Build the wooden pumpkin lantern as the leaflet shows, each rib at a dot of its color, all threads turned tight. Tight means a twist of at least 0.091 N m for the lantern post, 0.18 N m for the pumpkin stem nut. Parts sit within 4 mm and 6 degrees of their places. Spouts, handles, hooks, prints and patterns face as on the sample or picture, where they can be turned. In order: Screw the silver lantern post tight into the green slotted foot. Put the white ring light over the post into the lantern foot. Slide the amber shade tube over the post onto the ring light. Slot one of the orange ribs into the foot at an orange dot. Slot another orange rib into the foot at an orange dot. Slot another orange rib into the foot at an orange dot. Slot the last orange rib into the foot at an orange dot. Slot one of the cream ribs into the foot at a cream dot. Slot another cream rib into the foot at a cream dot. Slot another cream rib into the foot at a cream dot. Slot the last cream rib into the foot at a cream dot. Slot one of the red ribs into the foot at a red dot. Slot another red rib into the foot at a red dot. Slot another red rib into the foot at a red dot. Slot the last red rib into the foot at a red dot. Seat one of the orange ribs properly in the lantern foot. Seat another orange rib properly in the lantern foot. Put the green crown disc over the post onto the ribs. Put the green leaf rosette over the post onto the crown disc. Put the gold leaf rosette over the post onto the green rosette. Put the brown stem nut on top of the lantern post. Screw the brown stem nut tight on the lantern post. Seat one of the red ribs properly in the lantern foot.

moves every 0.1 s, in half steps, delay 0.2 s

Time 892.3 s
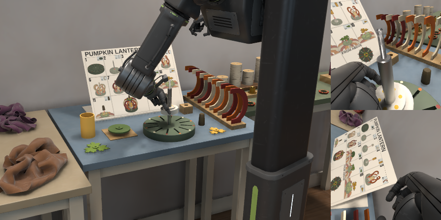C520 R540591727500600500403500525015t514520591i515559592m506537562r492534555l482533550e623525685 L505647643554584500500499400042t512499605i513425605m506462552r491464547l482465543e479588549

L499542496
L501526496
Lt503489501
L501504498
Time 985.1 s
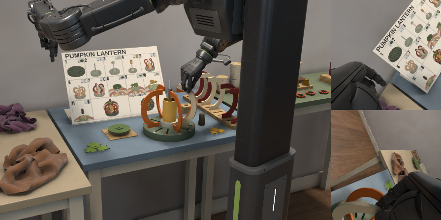C520 R522621630478596516430496428001t513531605i520544606m505546605r491536547l482535542e603559685 L402591629500600500509500400045t513500604i513421605m506463562r492466555l482468550e437551539

R506508495
R507508496
R507508496
R504510499
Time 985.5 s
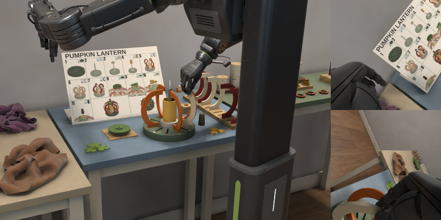C520 R522623630478596516430496428001t513531605i520544606m505546605r491536547l482535542e603560685 L402591629500600500509500400045t513500604i513421605m506463562r492466555l482468550e437551539

R501510502
R498510506
R495510509
R495510509
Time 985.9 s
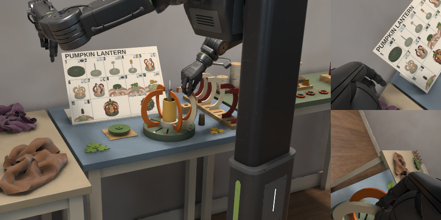C520 R523624629478596516430496428001t513531605i520544606m505546605r491536547l482535542e603561684 L402591629500600500509500400045t513500604i513421605m506463562r492466555l482468550e437551539

R495510509
R496508507
R496506505
R499504504
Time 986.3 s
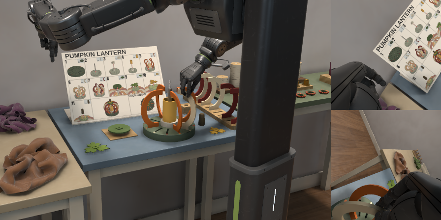C520 R522626631478596516430496428001t513531605i520544606m505546605r491536547l482535542e602561685 L402591629500600500509500400045t513500604i513421605m506463562r492466555l482468550e437551539

hold
R502500501
hold
hold
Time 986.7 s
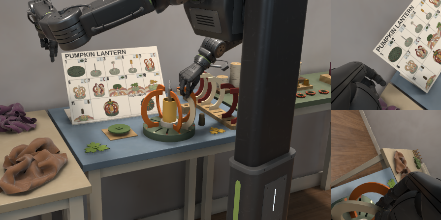C520 R521627632478596515431496428001t513531605i520544606m505546605r491536547l482535542e602561685 L402591629500600500509500400045t513500604i513421605m506463562r492466555l482468550e437551539

Rt502510497i499497499m500497498
Rt500502500i500499500m500499500
Rt500499500i500501500m500501500
Rt500499500i500502501m500502500
Rt501499500i500503501m500502500
Rt501498500i500504501m500503500
Rt501494499i499509499m500507500r500500501l500499502
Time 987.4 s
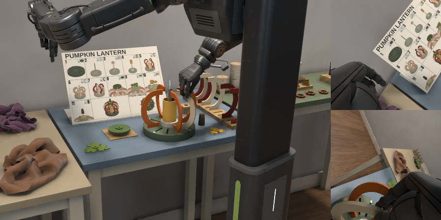C520 R521627632478596516430496428004t512529605i520544606m506547606r491536547l482535542e602561685 L402591629500600500509500400045t513500604i513421605m506463562r492466555l482468550e437551539

Rt500495499i499511500m500505500r500497503
Rt500498499i500506498r500498505l501498505
Rr500499503l500499503
Rr500500502l501498503
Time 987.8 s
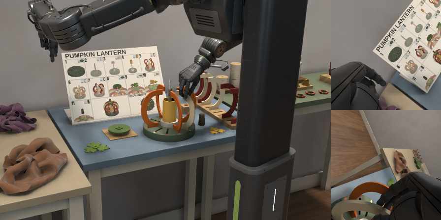C520 R521627632478596516430496428015t513525605i520552606m506553605r491535548l481535544e602561685 L402591629500600500509500400045t513500604i513421605m506463562r492466555l482468550e437551539

Rr500500502l501499502
Rl501499502
Rr500500502
R502490499r500500502l500500501
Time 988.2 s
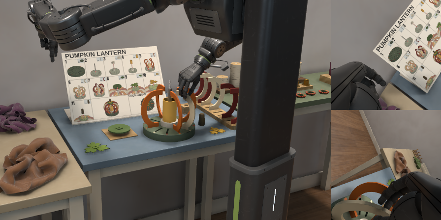C520 R521627632478596516430496428017t513525604i520554605m506554605r492533552l482532548e602561685 L402591629500600500509500400045t513500604i513421605m506463562r492466555l482468550e437551539

R502468499e497482512
R505452504499502502500t500499500i500501500m500502500l500500501e504474514
R509452513498510501500
R516464523494520500500
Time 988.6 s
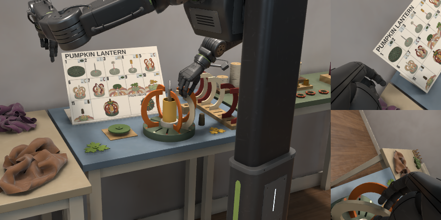C520 R521625632478596516430496428017t513525604i520554605m506554605r492533555l482532549e602560685 L402591629500600500509500400045t513500604i513421605m506463562r492466555l482468550e437551539

R523478536492532500500
R528490546489540501500
R531494551489546501500
R532498553489548501500
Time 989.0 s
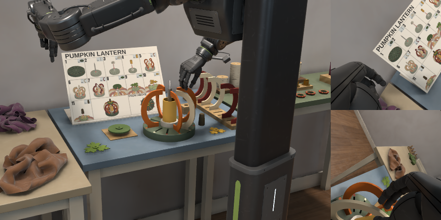C520 R523619635479597515425494435019t513524604i520555605m506555605r492533555l482532550e606557686 L402591629500600500509500400045t513500604i513421605m506463562r492466555l482468550e437551539

R532498555489548501500
R532498555489548501500
R531498557489548501500
R534498556489548501500
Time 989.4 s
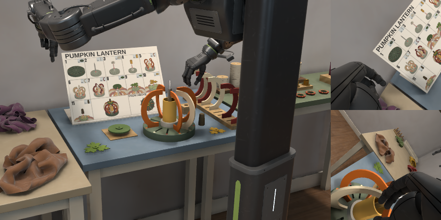C520 R527619643483598514411490456019t513524604i520555605m506555605r492533555l482532550e617555683 L403591629500600500509500400045t513500604i513421605m506463562r492466555l482468550e437551539

R534498556489550503500
R534498556489550503500
R534500556489550501500
R534500556487548501500
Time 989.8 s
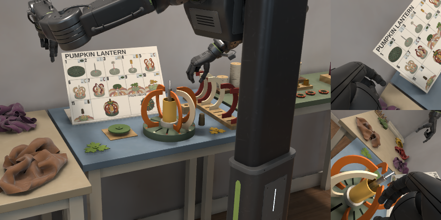C520 R532618652485598512403488481019t513524604i520555605m506555605r492533555l482532550e626552679 L402591629500600500509500400045t513500604i513421605m506463562r492466555l482468550e437551540

R532498555487548501500
R532498555489548501500
R532498555489548501500
R532498555489550501500
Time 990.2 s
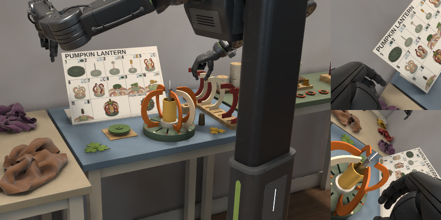C520 R537618661488599508401487508019t513524604i520555605m506555605r492533555l482532550e632549677 L403591629500600500509500400045t513500604i513421605m506463562r492466555l482468550e437551540

R532498555489550501500
R534498556489550501500
R533498558489548501500
R534498556487548501500
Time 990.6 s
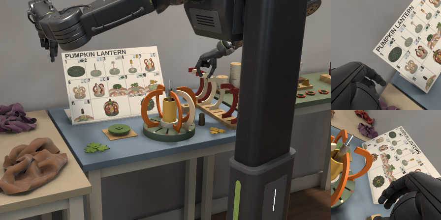C520 R542618669489599505407488535019t513524604i520555605m506555605r492533555l482532550e635546675 L403591629500600500509500400045t513500604i513421605m506463562r492466555l482468550e437551540

R531498557487548501500
R532498555487550501500
R532498555489550501500
R534498556489550501500
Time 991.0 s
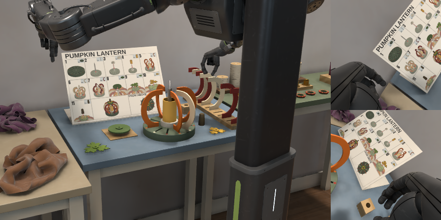C520 R547618678489599501419491558019t513524604i520555605m506555605r492533555l482532550e637543675 L403591629500600500509500400045t513500604i513421605m506463562r492466555l482468550e437551540

R534498556489548501500
R532498553489546501500
R530498548489542501500
R524504540492536500500
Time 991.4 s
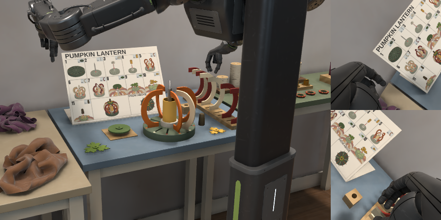C520 R551618687489599497438495578019t513524604i520555605m506555605r492533555l482532550e638540675 L403591629500600500509500400045t513500604i513421605m506463562r492466555l482468550e437551540

R517518526496524501500
R510526515498514499500
R507522506
hold
